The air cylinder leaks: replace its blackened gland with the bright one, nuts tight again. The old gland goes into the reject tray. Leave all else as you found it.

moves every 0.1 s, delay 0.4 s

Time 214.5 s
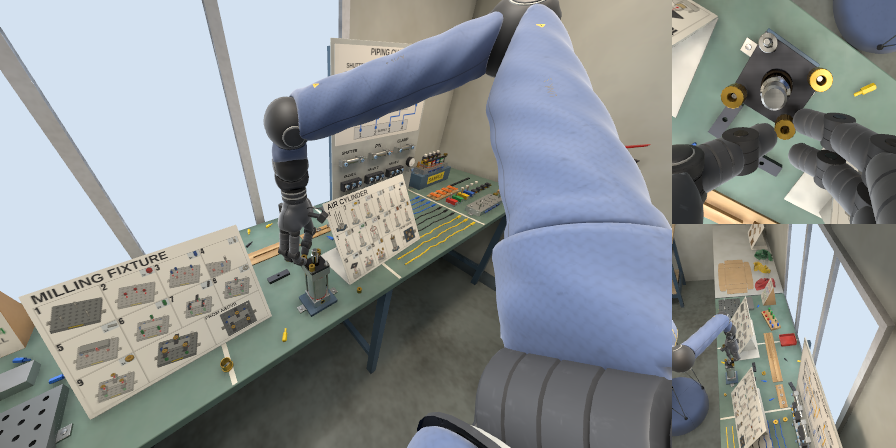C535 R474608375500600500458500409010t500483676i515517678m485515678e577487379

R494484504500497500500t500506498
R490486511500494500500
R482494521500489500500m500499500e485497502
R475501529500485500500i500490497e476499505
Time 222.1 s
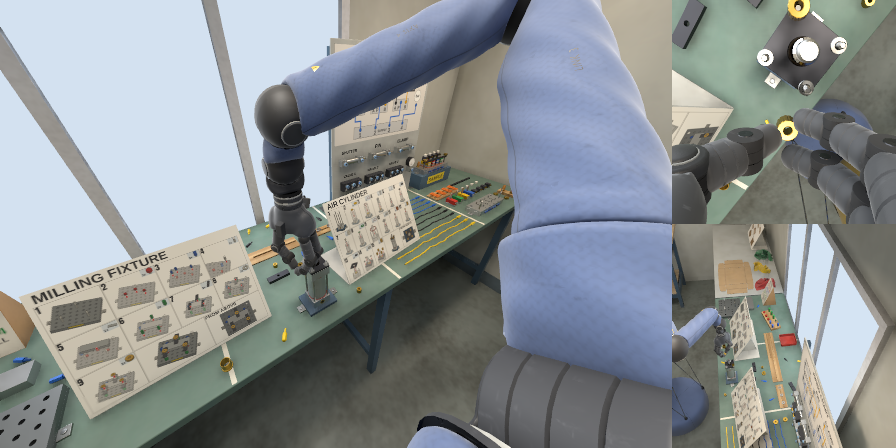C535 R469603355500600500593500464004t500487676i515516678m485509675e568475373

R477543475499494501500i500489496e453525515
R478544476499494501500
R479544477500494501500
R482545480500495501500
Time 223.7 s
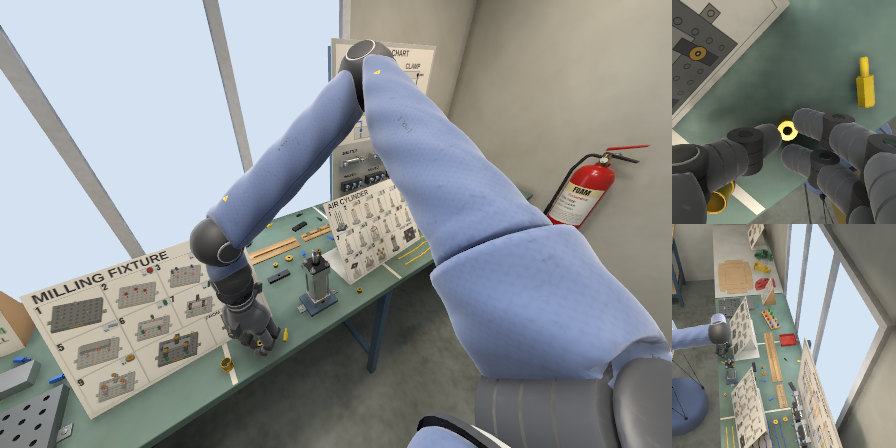C535 R445652333500600500598500482004t500487676i515516678m485509675e515503386

R500496499t500498500i500502500m500502500
R499490499t500497500i500503500m500504500
R500482499t500496500i500504500m500505501
R501468500t500488501i500511500m500514502e515476492
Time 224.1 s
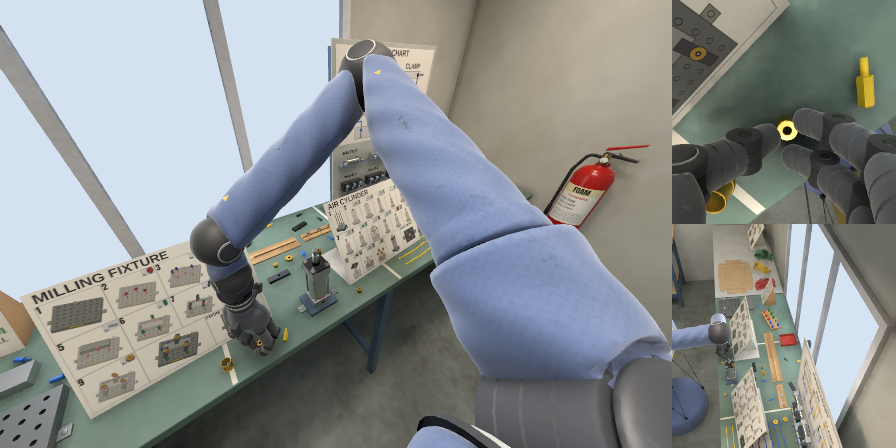C535 R446652333500600500598500482005t500486676i515517679m485509675e515503386

R503456502500499500500t500485500i500512499m500518502
R508450507t500488500
R513450513500499499500m500509501e542469490
R516451517500499499500i500502500e546470488
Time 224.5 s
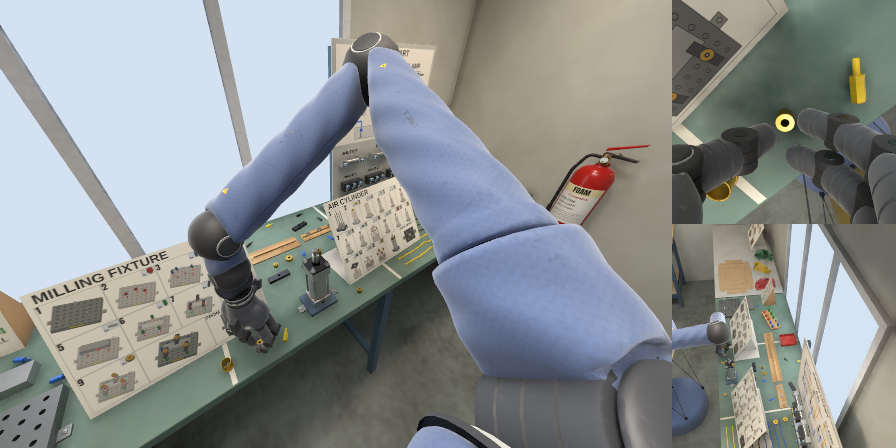C535 R446645334500600500598500482017t500479676i515523679m485516676e519497384

R518453517500499499500e547473488
R519453518500499500500e549477487
R519453519500498500500m500501500e547479486
R520456521e546483486
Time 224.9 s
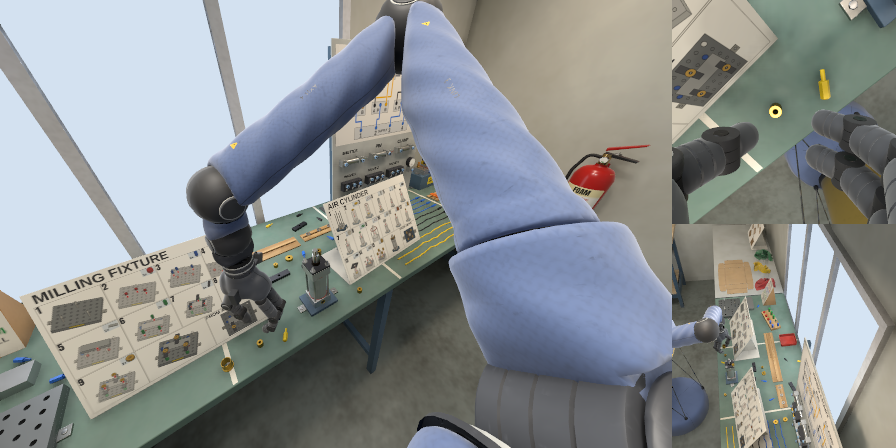C535 R451624339500600500599500484041t500468676i515531678m485530678e535482379

R521460525500499499500
R525470532
R528480537500499499500
R531489540e540506495
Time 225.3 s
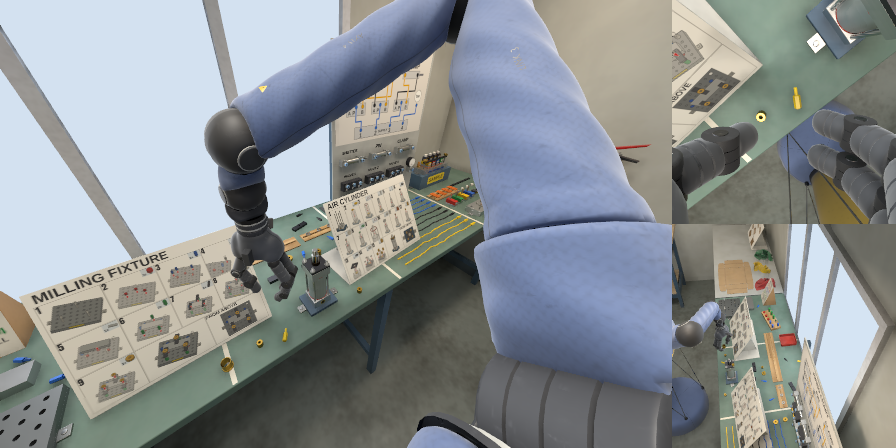C535 R459605348499600500599501486042t500468676i515531678m485531678e556473373

R530493542501499499500e536506495
R529496541e533508497
R528497539e529509498
R523504531
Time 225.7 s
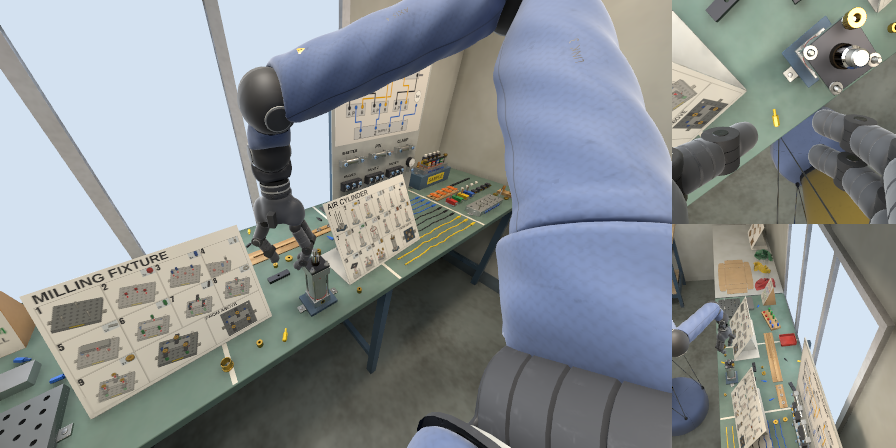C535 R471595363499600499599500487042t500468676i515531678m485531678e575473370

R516511521
R508516511
R503516503
R500509499
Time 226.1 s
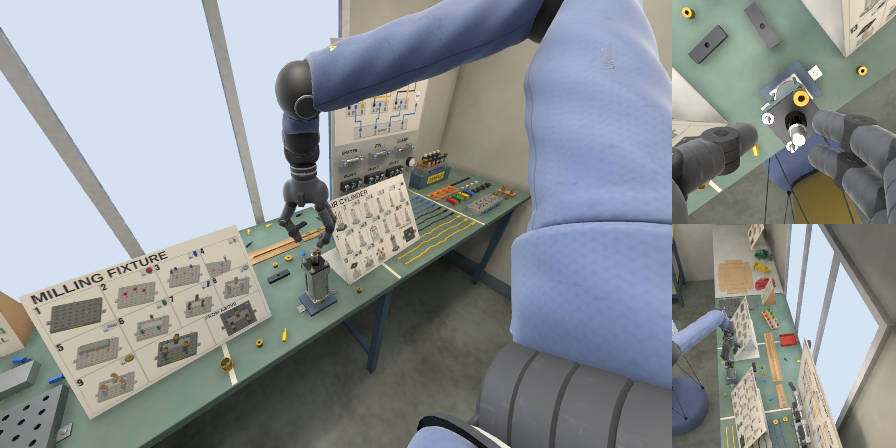C535 R483595379500600499599500488042t500468676i515531678m485532678e587476369

R500502498501499500500
hold
hold
R499504499t500503500i500496500m500496500
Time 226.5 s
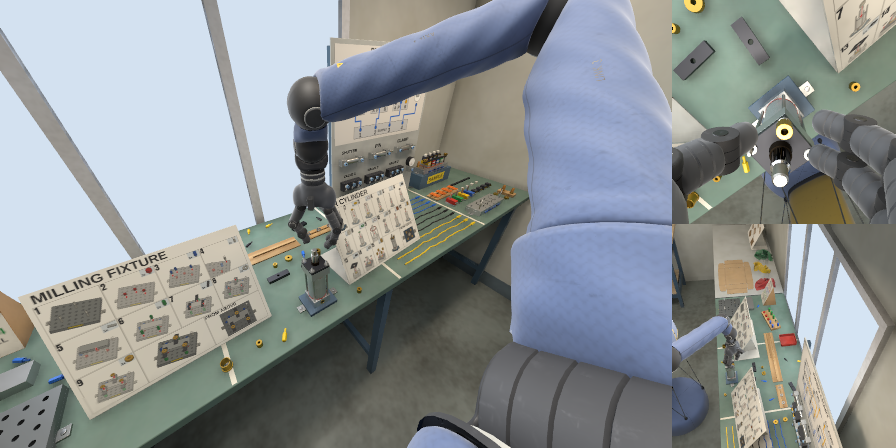C535 R485601382500600500599500488042t500468676i515531678m485532678e588480371

R499510499t500511500i500489500m500488500
R499513498t500511500i500489500m500488500
R500512498t500511500i500489500m500488500
R500509498t500501500i500499500m500499500
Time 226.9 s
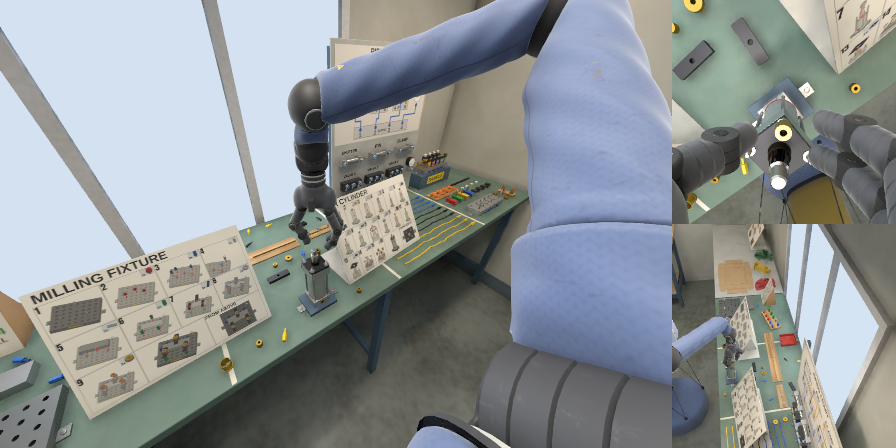C535 R485602383500600500599500488040t500468676i515531678m485531678e588480371

R499506498500499500500t500503499i500497499m500497499e503512507
R498502499500493500500t500503500i500497500m500496500e505516509
R499500499500486500500
R499499499500482500500t500503501i500496501m500496501
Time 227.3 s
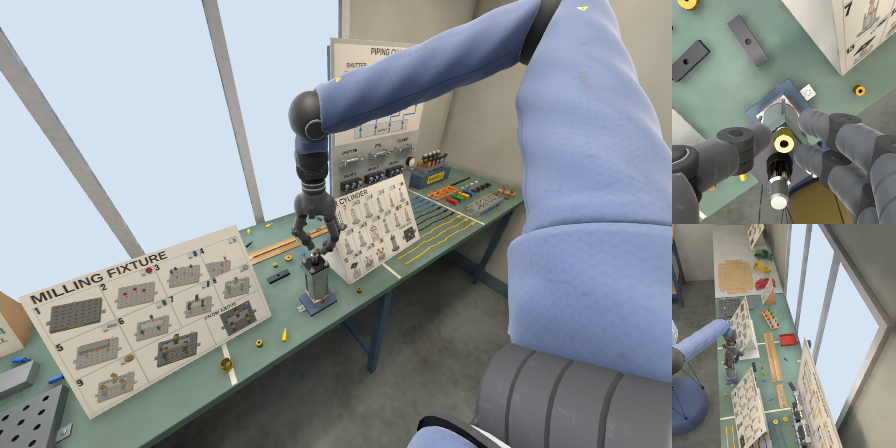C535 R485607382500600500599500488016t500480676i515519678m485518678e587483373

R498498498500481500500t500499500i500501500m500499499
R498497498500481500500t500503498i500498499m500497498
R498496498500482500500t500507497i500496498m500494497
R499490498500489500500t500508497i500494498m500493498
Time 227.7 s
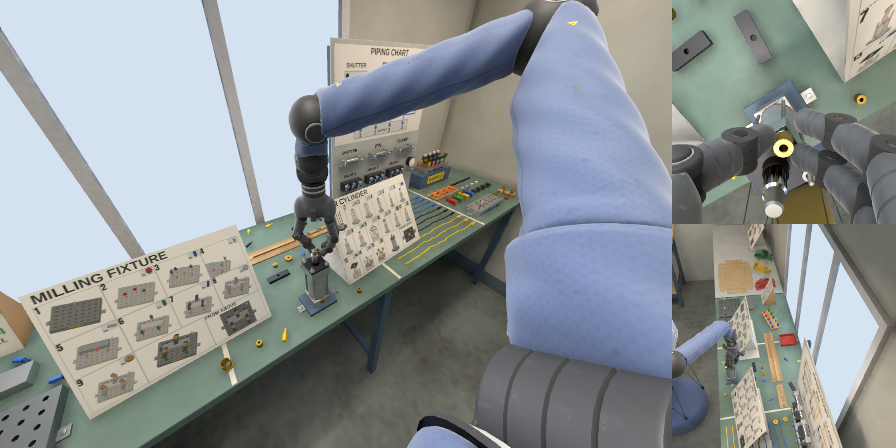C535 R485608382500600500600500506011t500482676i515516678m485516679e587487375

R499483499
R496472499t500506498i500497499m500491497e503487491
R491466500500502500500i500498499e498483490
R481473500500504500500m500490496
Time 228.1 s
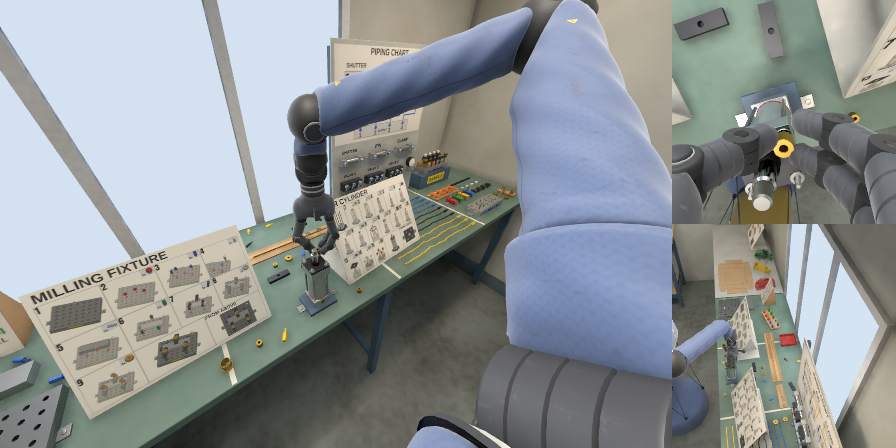C535 R485607382500600500596500529007t500485675i515513677m485516678e587485375

R472487501500506500500
R460500503500508499500
R453507504500510500500
R455517503501511500500e456507514
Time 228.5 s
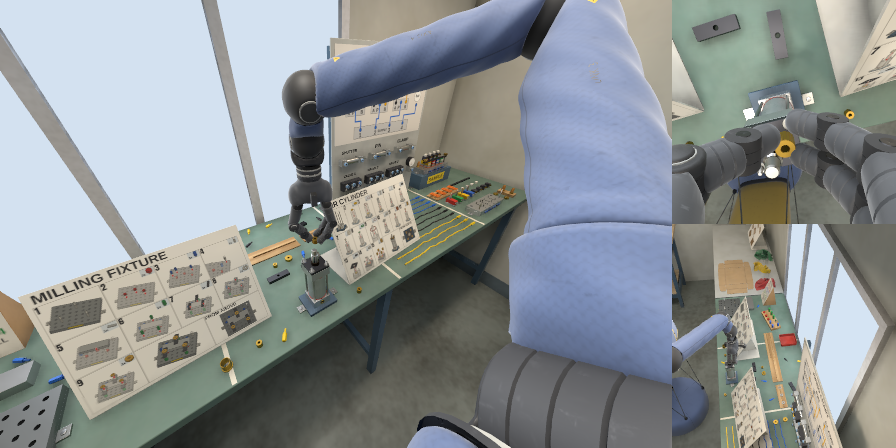C535 R481595383500600500596500527005t500486675i515510675m485516678e585479372

R465526502501512500500e463513514
R478538501501512501500e474522517
R488548501501512501500e483530520
R494553502500512501500e487534521
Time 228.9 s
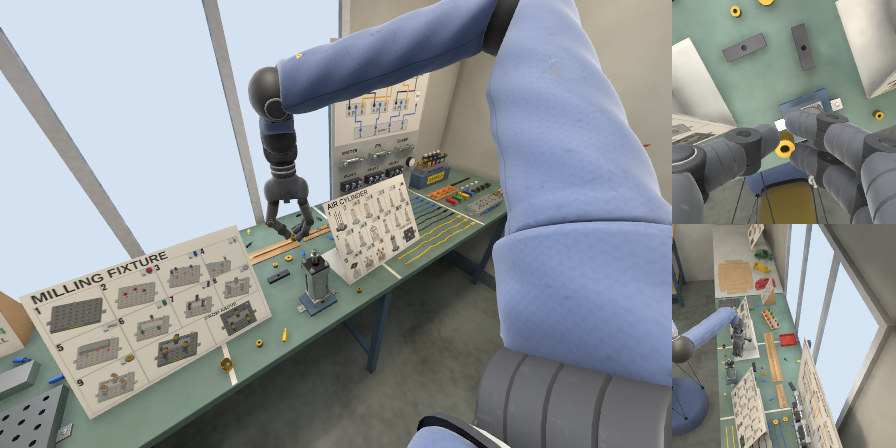C535 R463599385501600500599499513005t500485675i515510675m485515678e567480376

R495554502500511501500e487535520
R495553501501510501500e488535518
R495552499501509501500e488535517
R497549499501506501500e489534515
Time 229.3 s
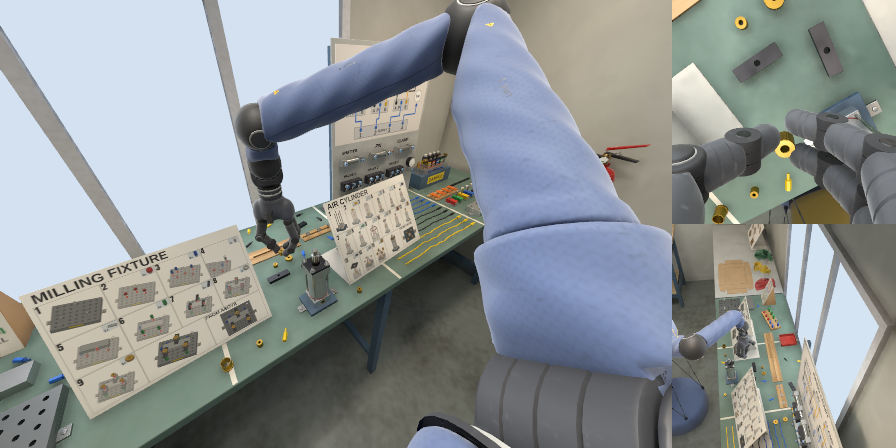C535 R456618386501600500600499496005t500485675i515510675m485515678e557490384

R499544499e491529512
R501534499500501500500e494524509
R500522498
R500512498
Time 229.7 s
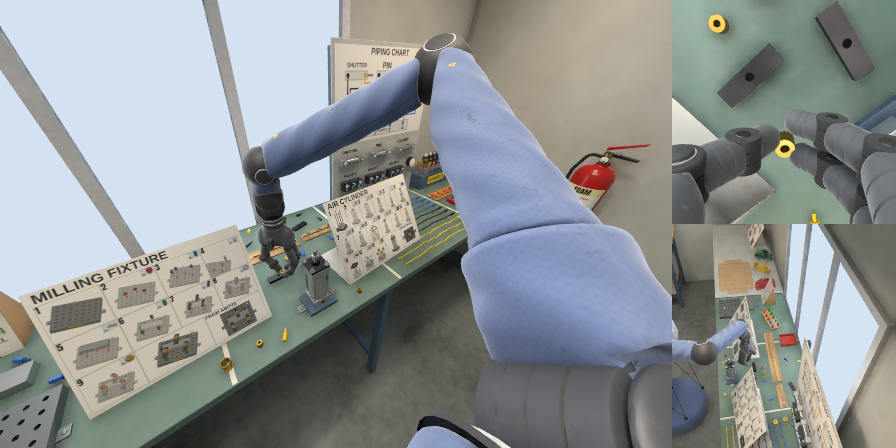C535 R454640387500600500599500483005t500485675i515510675m485515678e550503390

R500506499
hold
hold
hold
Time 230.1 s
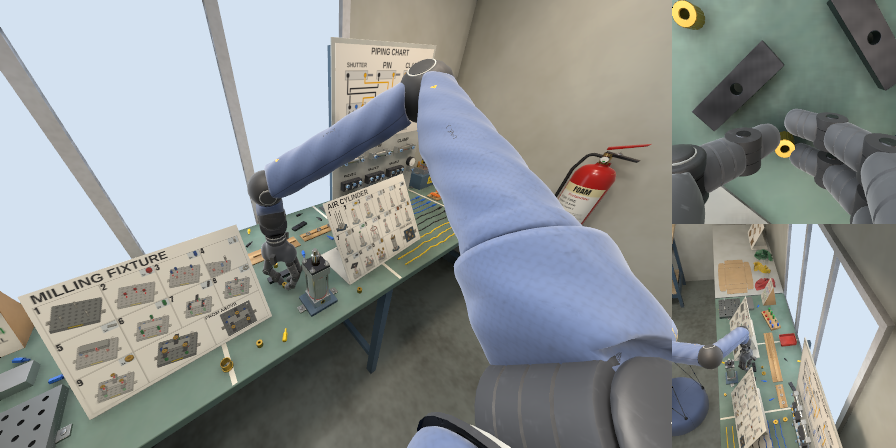C535 R455652386501600499598499482005t500485675i515510675m485515678e548510393

R499500498
hold
hold
R500500499
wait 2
Rt500503499m500495498
